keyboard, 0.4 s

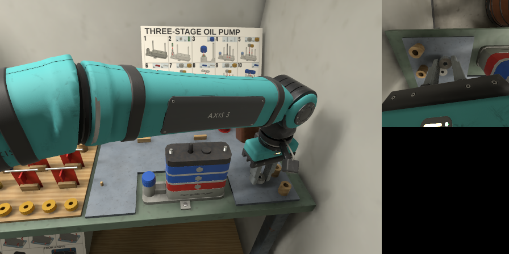R 198 472 400, 0 100 0, -94 0 -33, 27. Camera 512, 3 63 78, 100 -5 0

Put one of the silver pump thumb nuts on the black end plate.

> a63 r56 w62 q23 x9
